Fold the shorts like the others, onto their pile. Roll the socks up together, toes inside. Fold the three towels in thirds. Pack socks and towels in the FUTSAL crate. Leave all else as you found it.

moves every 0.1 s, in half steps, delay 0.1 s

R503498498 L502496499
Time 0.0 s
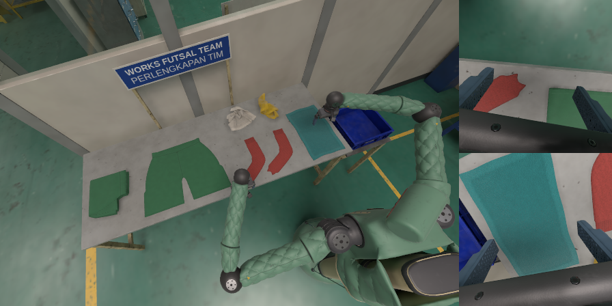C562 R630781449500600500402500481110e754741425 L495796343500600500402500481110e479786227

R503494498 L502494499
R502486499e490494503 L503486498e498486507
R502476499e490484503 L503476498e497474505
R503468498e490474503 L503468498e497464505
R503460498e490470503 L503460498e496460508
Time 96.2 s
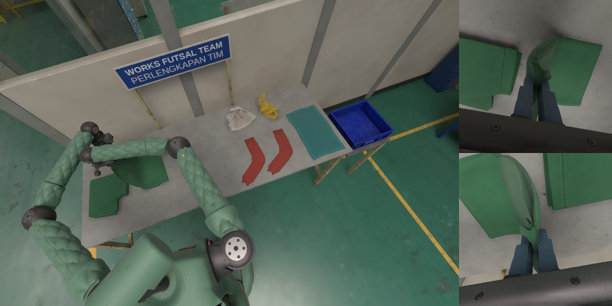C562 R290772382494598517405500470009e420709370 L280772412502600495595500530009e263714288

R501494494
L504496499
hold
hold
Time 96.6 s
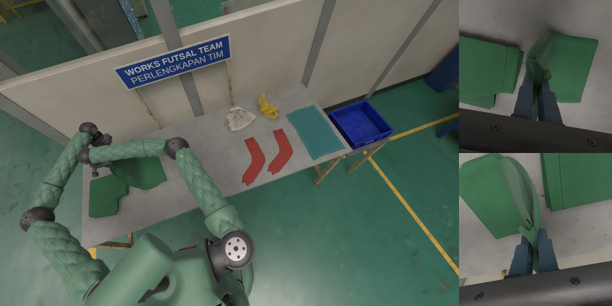C562 R289772381495598517405500470009e419709370 L280772412502600495596500529009e263714288

hold
B499504500
B497511500
B495519499
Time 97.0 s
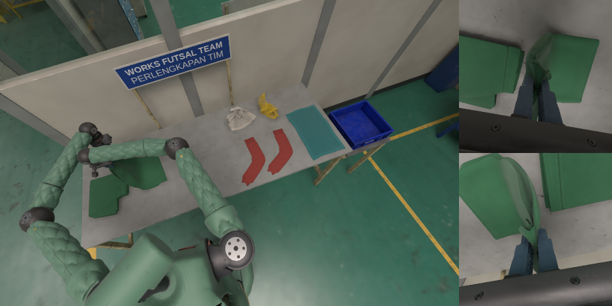C562 R288772380494598516405499470009e417709368 L278772411501600495596500529009e261714286

B493527500
B491534500
B490538500
B490541500
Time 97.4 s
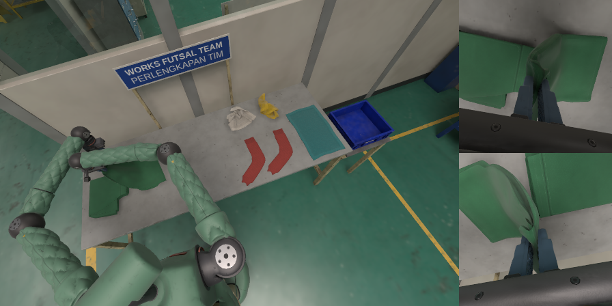C562 R275772371495598517405500470009e405709360 L266772402502600495596500529009e249714278

B489542501
B489542501
B490539500
B491535500
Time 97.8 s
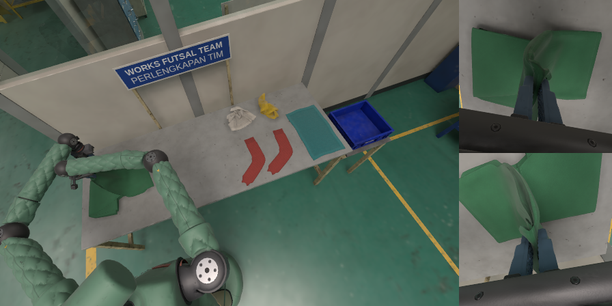C562 R260772362495598517405500470009e391709351 L251772393502600495596500529009e235714269

B493529501
B495522501
B496514500
hold
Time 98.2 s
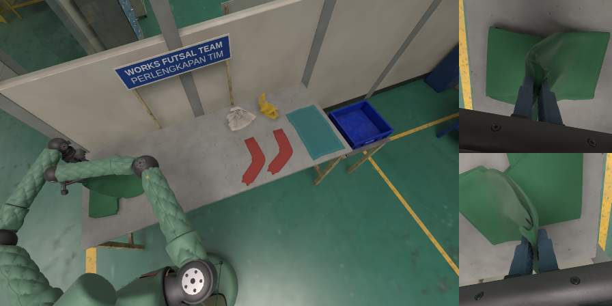C562 R252772356495598517405500470009e384709345 L243772387502600495596500529009e227714263

hold
hold
hold
hold
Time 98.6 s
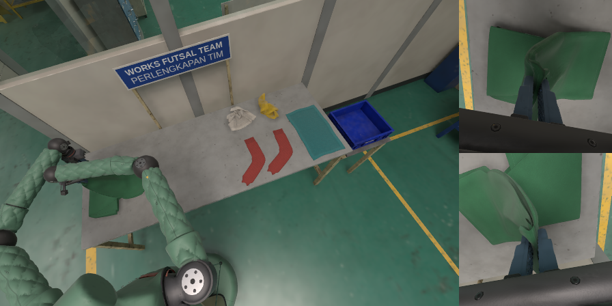C562 R253771356494598516405499470009e383709345 L244771387501600495596500529009e226714263

hold
hold
hold
hold
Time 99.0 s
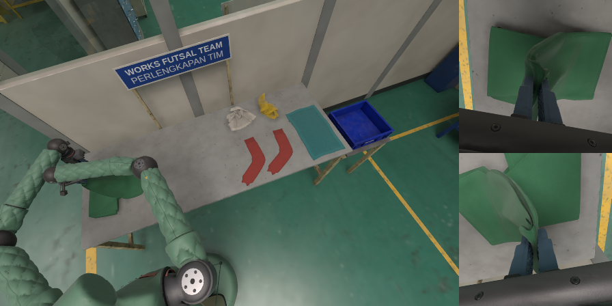C562 R251772356495598517405500470009e382709345 L242772387502600495596500529009e226714263

R506494498 L506496498
L503496498
hold
hold
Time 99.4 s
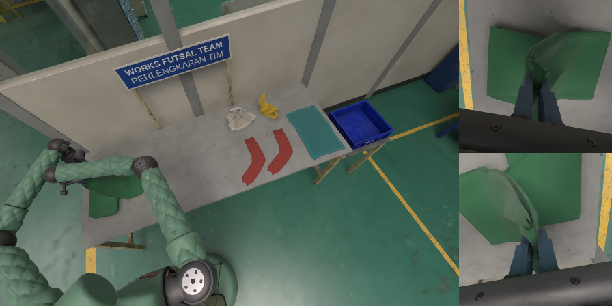C562 R252772356495598517405500470009e383709345 L243772387502600495596500529009e226714263

R503496498
hold
hold
hold
hold
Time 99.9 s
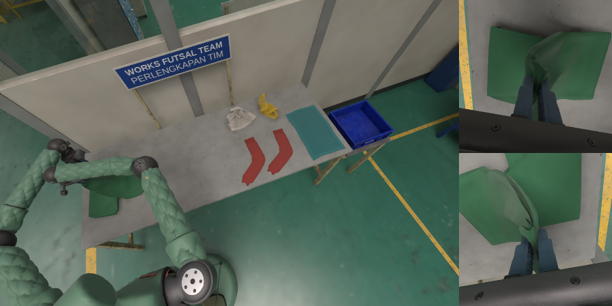C562 R252772356495598517405500470009e383709345 L243772387502600495596500529009e226714262

hold
hold
B497503500
B489511500
B478521500
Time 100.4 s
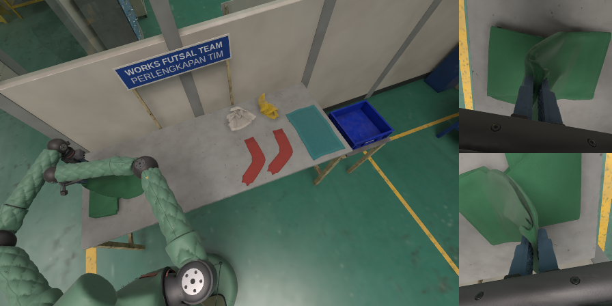C562 R252772355494599516405500470009e381709342 L242772386502600495596500529009e225714260

B471528500
B469530500
B473526500
B483517500
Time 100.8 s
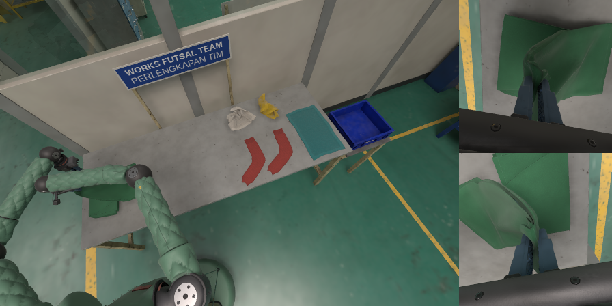C562 R244771338495598517405500470009e374709327 L234771369502600496596499529009e217714244

B495508501
B503508501
B508516500
B512525499
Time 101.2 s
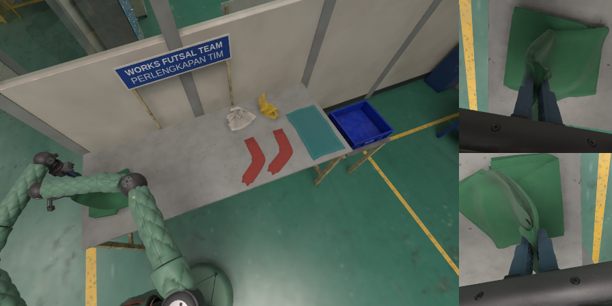C562 R242772338494599516405499470009e370710326 L233772368501600494596500529009e214714245

B515533500
B517538501
B518540500
B517538500
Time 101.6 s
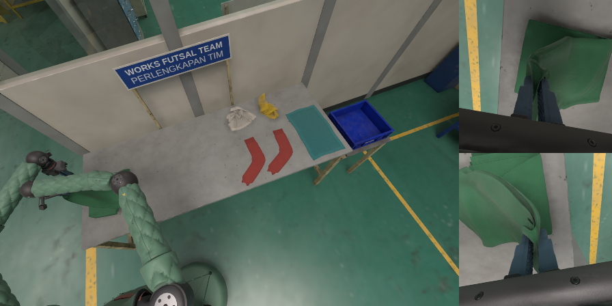C562 R224772337495598517405500470009e352709326 L214772368502600495596499529009e196714244

B516536500
B513529500
B510521500
B506512501
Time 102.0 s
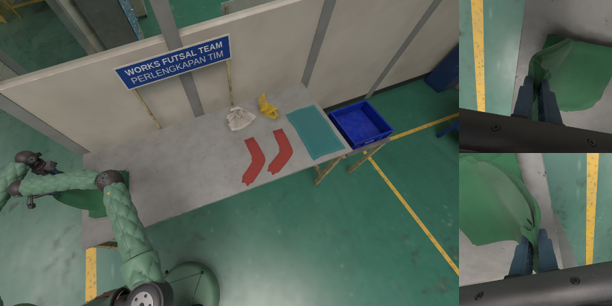C562 R210773340495599516405500470009e341709329 L200773371502600495596500529009e183714246

hold
hold
hold
hold
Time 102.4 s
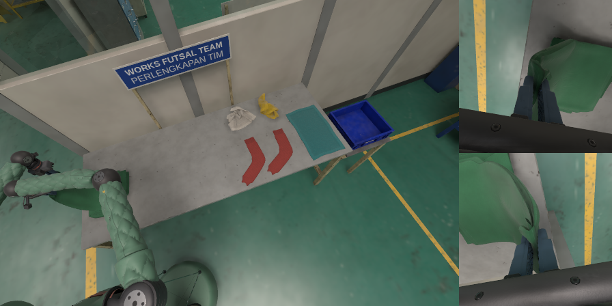C562 R208771339494598517405500470009e340709330 L198771369502600495596500530009e181713245

hold
hold
hold
hold
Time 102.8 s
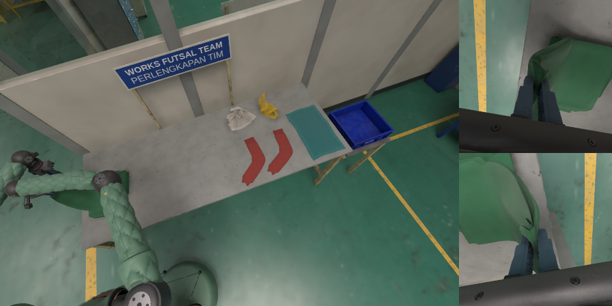C562 R208772339495598516405500470009e338710328 L198772370502600495596500529009e182714246

hold
hold
R507494497 L505494496
hold
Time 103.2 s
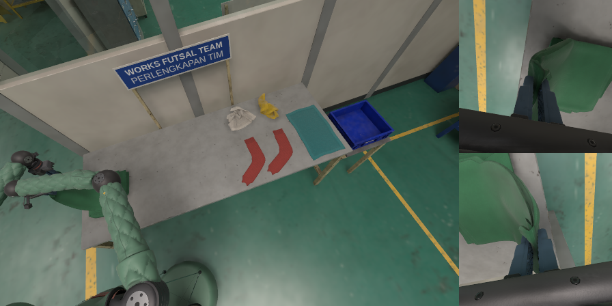C562 R208772339495598517405500470009e339709329 L199772370502600495596500529009e182714246

hold
hold
hold
hold
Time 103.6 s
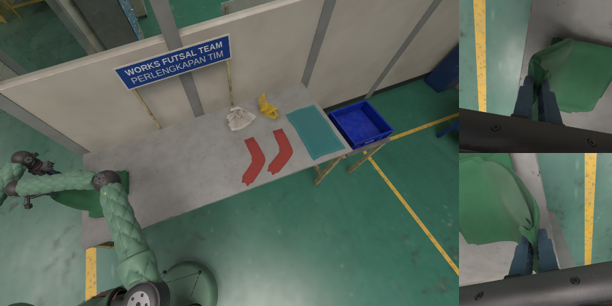C562 R207772339495598517405500470009e338710328 L198772370502600495596500529009e182714245

hold
hold
hold
hold
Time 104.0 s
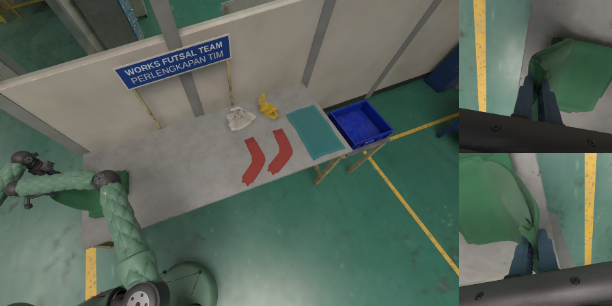C562 R208772339495598517405500470009e338710328 L198772370502600495596500529009e182714245

L504496499e513484523
L504496499e512460521
Re484514490 Le513450523
Le516456523
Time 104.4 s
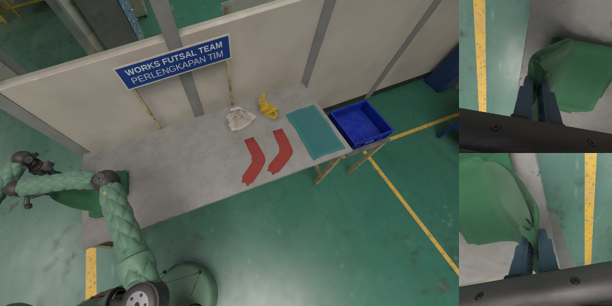C562 R208772339495598517405500470009e338710329 L198772370502600495596500529009e182706246

Le518454526
Le520458528
Le521460527
Le524462530
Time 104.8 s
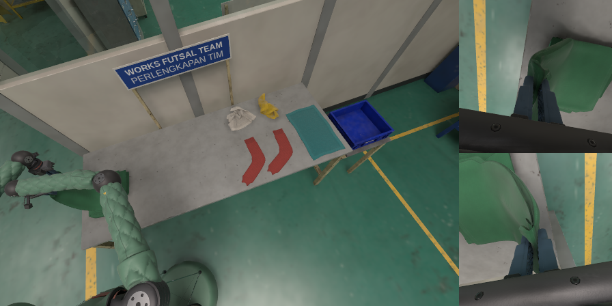C562 R208772339495598517405500470009e338709328 L198772370502600495596500529009e183694247

Le527460530
Le529460533
Le530464535
Le532468536
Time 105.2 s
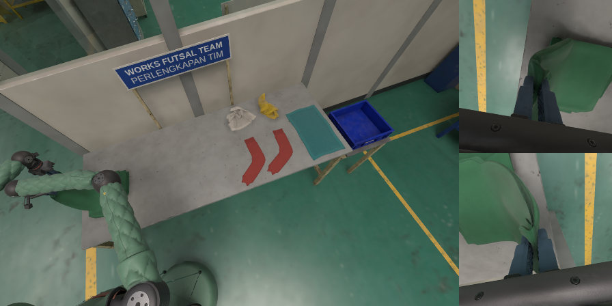C562 R208772339495598517405500470009e338709328 L198772370502600495596500529009e187682249

Le534466537
R502496493 L503496495e529476530
R503494485500504500500 L506494485500504500500e511502517
R500492472500508500500 L509494473500508500500e492522499
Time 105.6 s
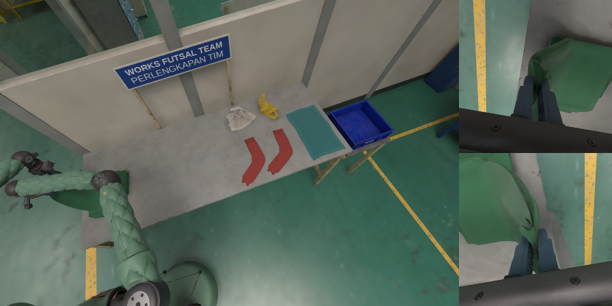C562 R208772339495598517405500470009e338709328 L198772369502600495596500529009e190673250

R496492457500512500500 L509492460501512502500e476536483
R493492449500516500500 L507494454501514502500e473538476
R488492450500518500500 L504494453500516500500e479528481
R482492455500514500500 L499494460500516500500e488512489
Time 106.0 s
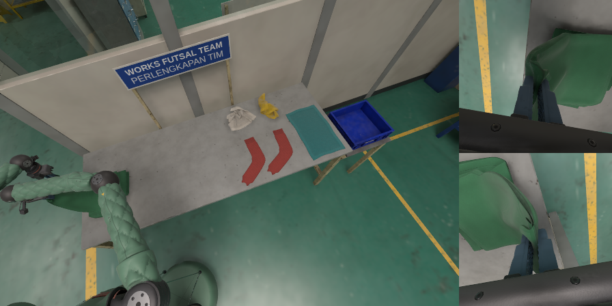C562 R206772330497598517402500479009e335709326 L199771361501600495598500521009e184676241

R475496459501508502500 L490496465e498494494
R470496465501504502500 L478496469e504484499
R468496469 L468496472e502490496
R469494481500498500500 L460494478500498500500
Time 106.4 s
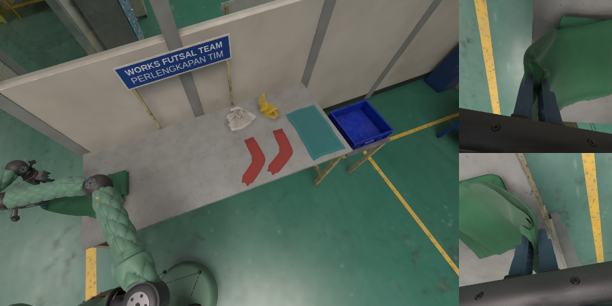C562 R200771322497598517401500485009e328709321 L196771354500600495599500515009e182671236

R476496502500490500500 L458496498500490500500e494538512
R482498522500484500500 L461498518500484500500e500550528
R486498537500484503500 L468500533500484500500
R491498543500486503500 L476500540501486502500
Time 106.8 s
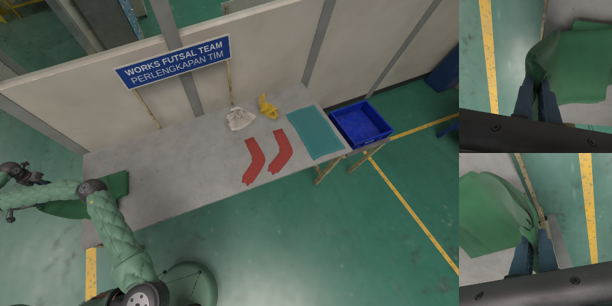C562 R194772324497599517403501477009e324710318 L187772355502600495597500523009e181676237

R496498547501486502500 L481500543501486502500e518548552
R500500541501486502500 L484498538501486502500e514560550
R499498531500488500500 L488500527501488502500e514552543
R502498522502492499500 L492498519501492502500e514544540
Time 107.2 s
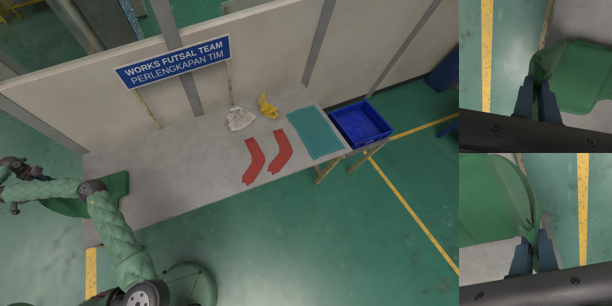C562 R193773334494599516406499467009e324711318 L182772364502600495594500533009e183683243

Le512530531
hold
L504494499
hold
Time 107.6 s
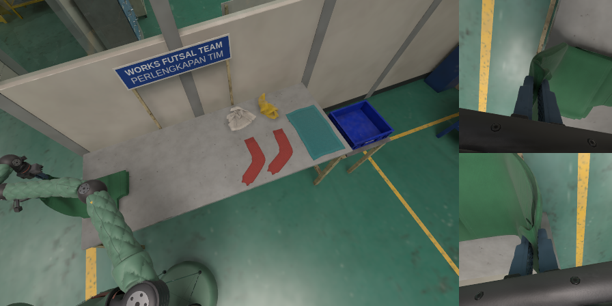C562 R192773336494598517406500465009e324711318 L181773366502600495594500535009e183684244

hold
hold
hold
hold
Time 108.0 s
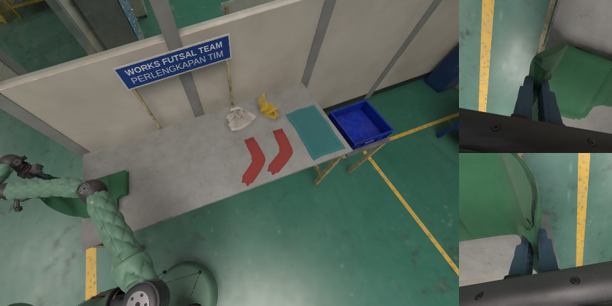C562 R192773336494598516406500465009e323711317 L181773366502600495594500535009e183684244

hold
hold
R514490502 L512492503
R522486505 L525488506
R536484510498502501500 L540484512500502500500
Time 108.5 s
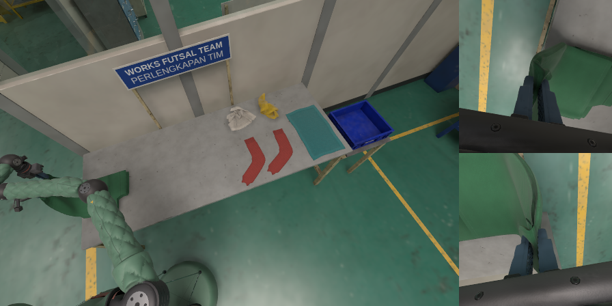C562 R194772337494598517406500465009e326710319 L183772366502600495594500535009e184684245

R546482512 L548482515e524508540
R552486517498502501500 L552484517500502500500e527508547
R551490516500502500500 L553488519e528510544
R550496514 L555496518e526518546
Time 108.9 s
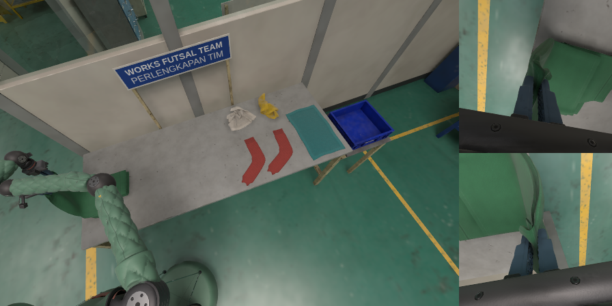C562 R204770340494599516406500467009e335709326 L193770370502600495594500533009e187682249

R551498516 L552500517e527518543
R552502517 L551502516e528516544
R552506517 L552504517
R551514516e528514516 L549512517
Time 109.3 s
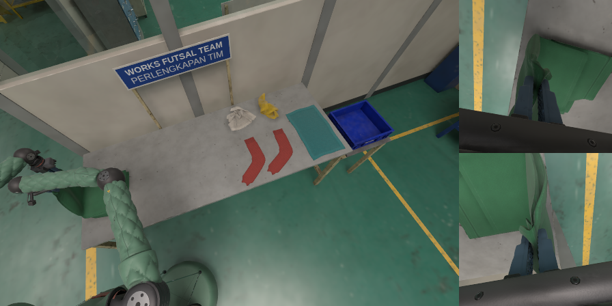C562 R214771344494598516406500467009e345710333 L204771374502600495594500533009e190681254

R547522514 L544524513
R540530512 L540532512
R537534508 L537534511e527532543
R537536508 L537536511
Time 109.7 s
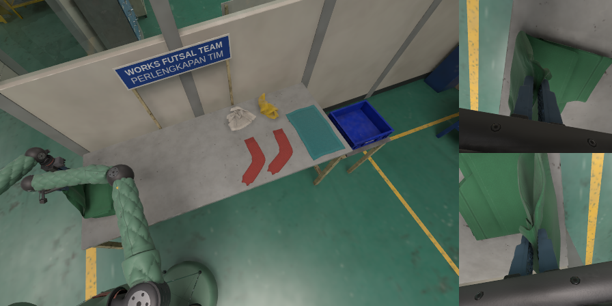C562 R223778347494599516406500467009e353712337 L212778377502600495594500534009e194684258

R539534510 L537534511
R539536510498500501500 L537534511
R540534512497500500500 L540534512503502500500
R539534510 L540536512e531536542
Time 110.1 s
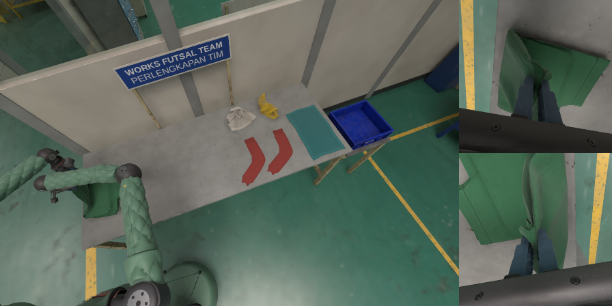C562 R231786350494599515406500467009e361717340 L220786380502600495594500533009e197689263

R539536510497500500500 L537536511e534532542
R536536510 L536536510501498502500
R537536511497500500500e515526503 L537536511
R536536510 L536536510
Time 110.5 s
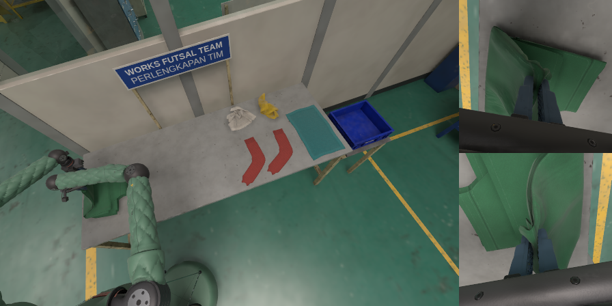C562 R238795352494599513406499467009e367722342 L227795383501600496594500533009e201692268

R539538510499500498500 L537536511503500500500
R537538508 L537538511
R536536510 L536538510
R537536511498500501500 L536536510e537544540
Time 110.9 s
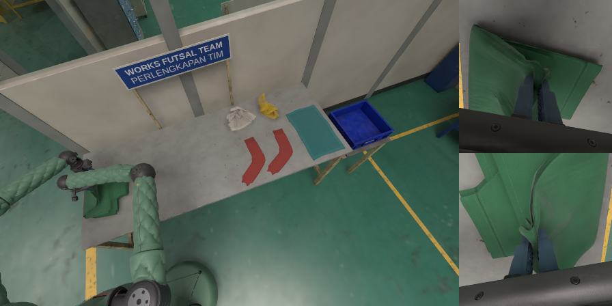C562 R245804355495599513406500467009e373726343 L235804385501600497594500533009e205697273

R537536511497500500500 L537536511503500500500e540538540
R536538510 L537538511
R536540510 L536538510
R533538509e509526498 L533538509501500502500
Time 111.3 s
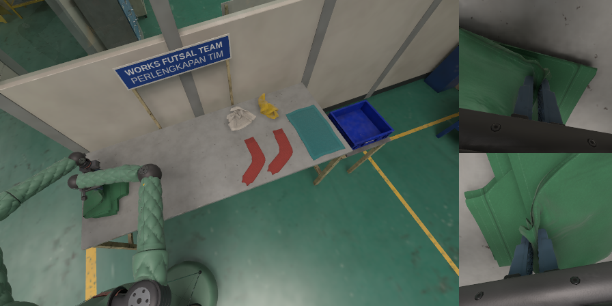C562 R253812358495599512406499467009e379731344 L242812388501600498594500533009e209702277

R535540508499500498500e510526497 L533540509
R533540509497500500500e507530497 L533540509
R532540508 L532540508
R525532506 L527534504
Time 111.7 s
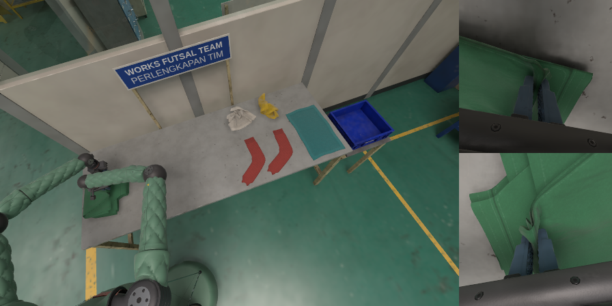C562 R259822360496599510406499467009e384735344 L248822390501600498594500533009e215708282

R521522504499500498500 L518522503
R511508501 L508508501
hold
hold
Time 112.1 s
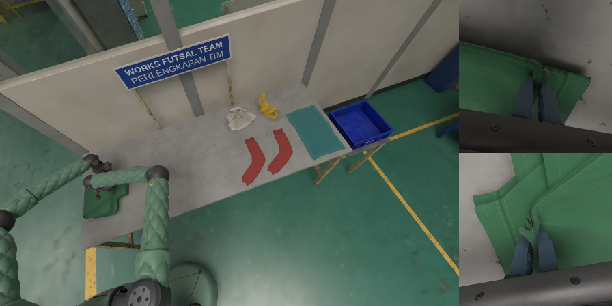C562 R261825360497599510405500467009e385737344 L251825391501600498594500533009e216710283

hold
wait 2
R504496499 L504496499
R506496501 L506496501
hold
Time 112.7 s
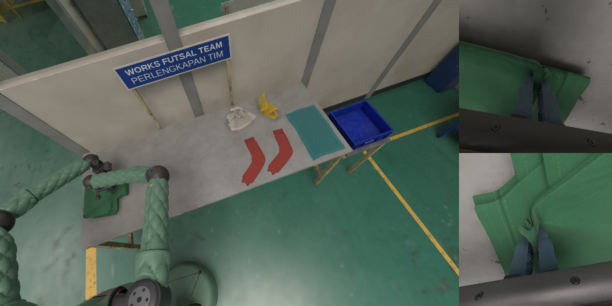C562 R261825361497599510405500467009e386737344 L251825391501600498594500533009e217710283

hold
hold
R502498499501500502540 L502496499500500500540
R503498498501500502540 L502496499500500500540
R503498498500500500540 L503496498500500500540
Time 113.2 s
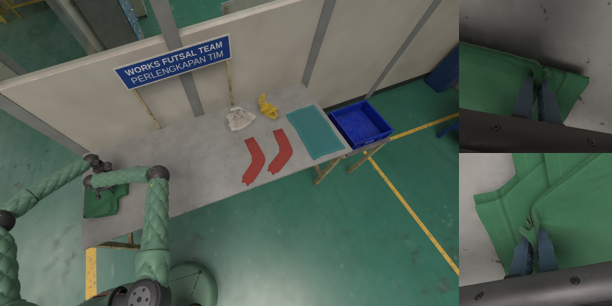C562 R262825361496599510405500467020e386737344 L251825391501600498594500533022e217710283

R502496499500500500539 L503496498500500500537
hold
hold
R503496498
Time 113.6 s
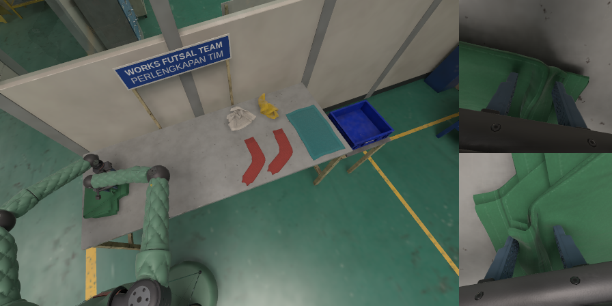C562 R262825361496599510405500467068e386737344 L251825391501600498594500533052e217710283

hold
hold
hold
R504498499 L504498499
R507498499 L508498501501500502500
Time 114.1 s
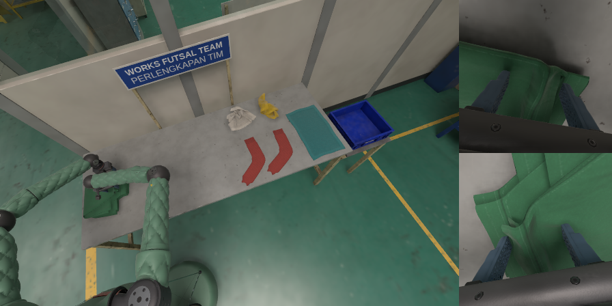C562 R262825361496599510405500467069e386737344 L251825391501600498594500533070e217711283

R510500500 L511498501
R511500501 L513498500
R510500500500498500500 L510498500
R507498499 L507498499
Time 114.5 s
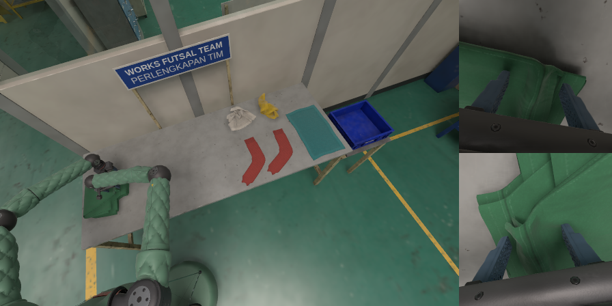C562 R263826361496599510406500467069e388737345 L253826392500600498594500533070e218711284

Le518518513
hold
R502496499
hold
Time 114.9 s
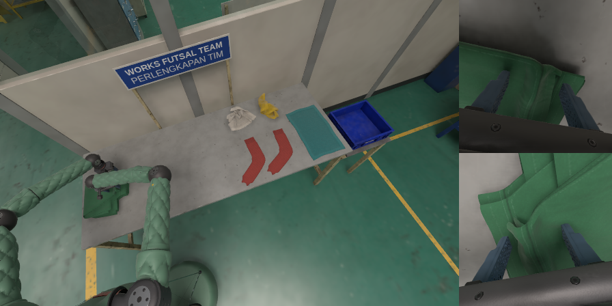C562 R264826361496599510406500467069e388737345 L253826392500600498594500533070e218711284

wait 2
R507484499 L504484499
R510470500500502500500 L507470502
R515452496499502498500e502484503 L511452507499500498500e520498515
R518442491497502500500e509478505 L513442510e524494517
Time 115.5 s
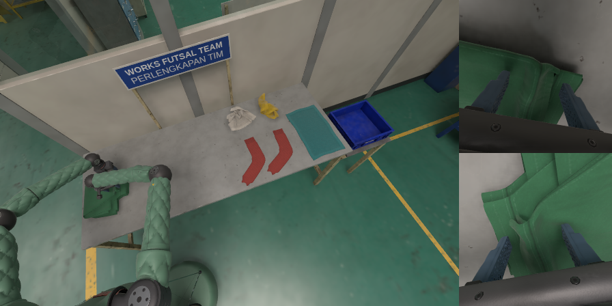C562 R265822361496599510405500467069e390734345 L254822392501600498594500533070e218708284

R522440485497502500500e512478506 L510438512e524494514
R523444477496502498500e507482505 L506442513501498502500e520496515
R522448467 L501448514501494502500e521500514
R522454457496500498500 L500456516503492500500e521502514
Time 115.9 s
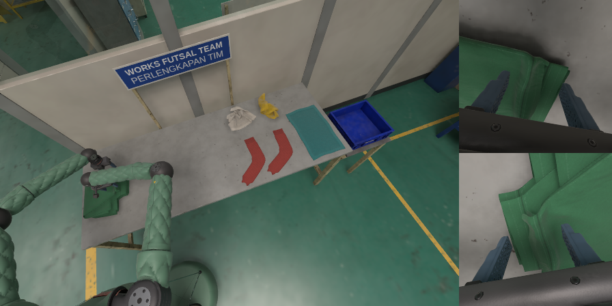C562 R269810358497600508405500469069e395728347 L255810395501600498594500534070e219702285

R521462450 L497462515503492500500
R523468448 L497466512503494500500
R521478455497500500500 L497476510501496502500
R514484466 L499484508501496502500
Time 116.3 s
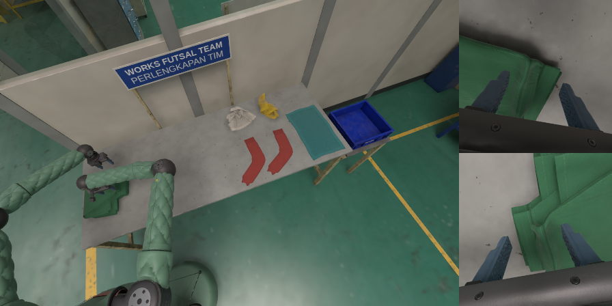C562 R273803348498600506405500468069e399725348 L254803398501600500592499539070e219699285

R508492481
hold
hold
hold
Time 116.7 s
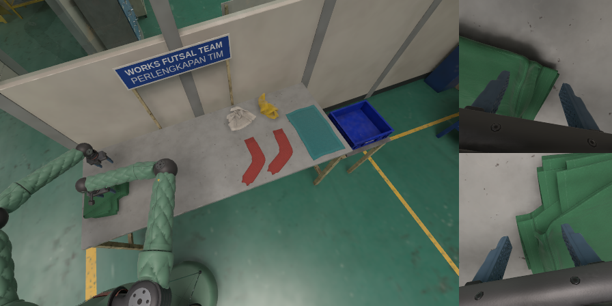C562 R274802345498600505405500469069e400725348 L254802400500600500592499540070e220699285

hold
hold
R502498496 L502494496
hold
hold
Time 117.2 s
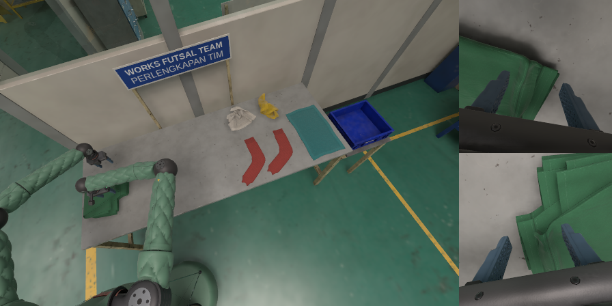C562 R274802345498600505405500469069e400725348 L254802399500600500592499540070e220698285

R502496499
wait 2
R495502507500500500460 L501502492501502502460
R487508516500500500460 L500508487501502502460
R482518525502500499460 L499516483500502500460
R477524532502500499460e464518493 L498524478500504500460
